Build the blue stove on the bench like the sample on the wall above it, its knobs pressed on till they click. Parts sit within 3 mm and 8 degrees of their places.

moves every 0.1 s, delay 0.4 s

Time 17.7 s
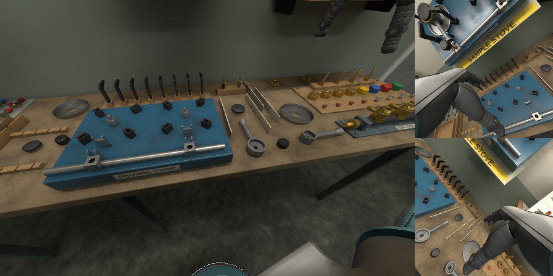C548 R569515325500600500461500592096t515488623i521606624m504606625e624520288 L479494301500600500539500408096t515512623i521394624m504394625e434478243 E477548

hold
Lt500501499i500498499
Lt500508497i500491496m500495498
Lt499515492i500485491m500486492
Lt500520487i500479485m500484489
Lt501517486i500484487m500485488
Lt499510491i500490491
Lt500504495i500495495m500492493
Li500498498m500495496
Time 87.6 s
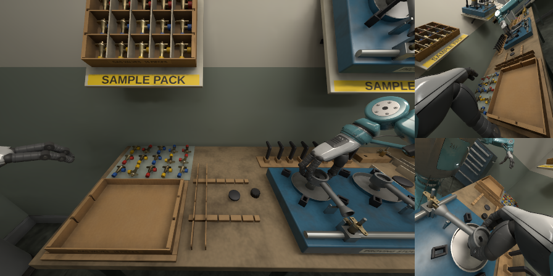C533 R589583324501600494400501500044t515515624i521573625m504574625e629545263 L408563299519596518429526435096t516536606i521370607m504370608e370548211 E500533

hold
hold
Rt500510499i500494499m500496499
R501498500t499500500i500499500m500499500
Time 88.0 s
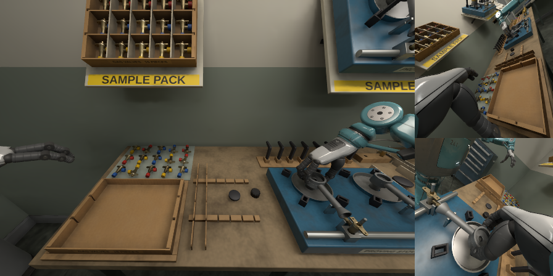C533 R589586324501600493400501500044t515515624i521574625m504574625e629546263 L408563299519596518429526435096t516536606i521370607m504370608e370548211 E500533

R501495500t500499500i500501500m500501500
R501492500t500498500i500501500m500501500
R500488500t500498500i500502500m500502500
R500485500t500498500i500502500m500502500
R500485498500501500500t500493500i500509500m500509500
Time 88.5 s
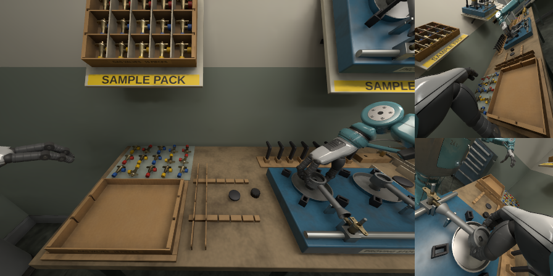C533 R589586324501600493400501500046t515514625i521575625m504575626e629546263 L408563299519596518429526435096t516536606i521370607m504370608e370548211 E500533

R502484495500503501500i500510500m500510500
R506480487501510504500t500496500
R509477479503517507500
R512479473504521508500
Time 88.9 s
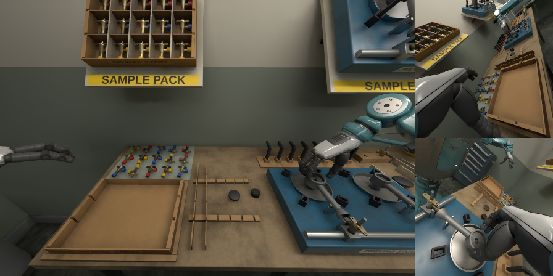C533 R589581324501600494400501500050t515512625i521577625m504577626e629544264 L408563299519596518429526435096t516536606i521370607m504370608e370548211 E500533

R512482472504522508500
R512486472505522508500
R512489471505522507500
R511492471505521506500e504501440
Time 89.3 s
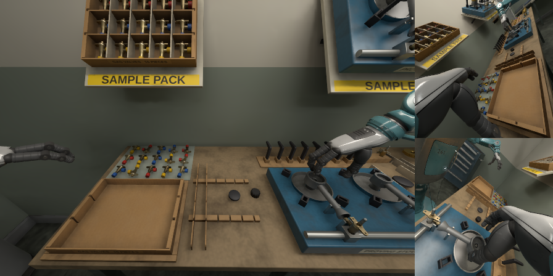C533 R592571318494600497402494519066t515506625i521587625m504587626e634543255 L408563299519596518429526435096t516536606i521370607m504370608e370548211 E500533

R510495474506520506500e498503444
R508498481505515505500e496504456
R506499487503510503500
R503500494
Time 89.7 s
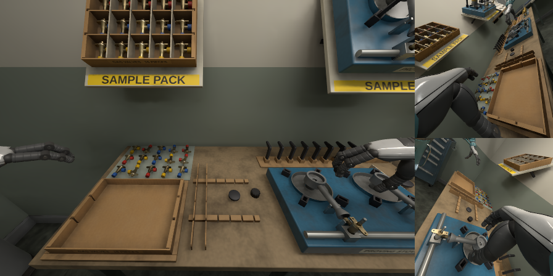C533 R597566306484598508415482549066t515506625i521587625m504587626e640542229 L408563299519596518429526435096t516536606i521370607m504370608e370548211 E500533

R501501498500501500500
hold
R500500500
hold
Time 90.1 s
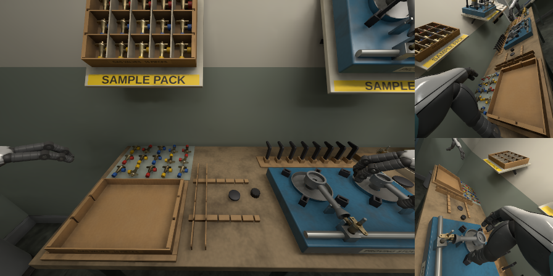C532 R600564299481596519428473564066t515506625i521587625m504587626e639543210 L408563299519596518429526435096t516536606i521370607m504370608e370548211 E500533

B499497501
B498491502
B497485504
B497480506
B496475507
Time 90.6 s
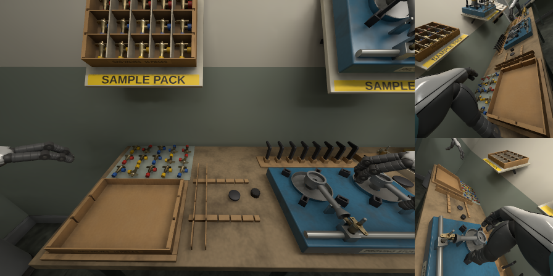C533 R600565298481596519428473564066t515506625i521587625m504587626e639543209 L408563299519596518429526435096t516536606i521370607m504370608e370548211 E500533

B494469509
B493464510
B492459511
B491454513
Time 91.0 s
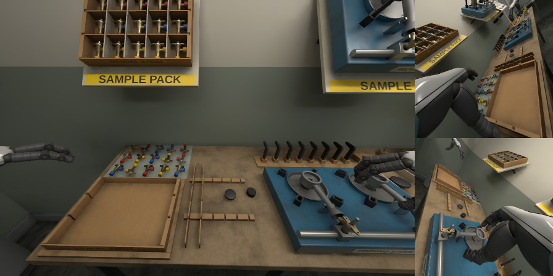C533 R600565298481596518428474564066t515506625i521587625m504587626e640543209 L408563299519596518429526435096t516536606i521370607m504370608e371548210 E500533

B491450514
B491446515
B490443516
B489440517
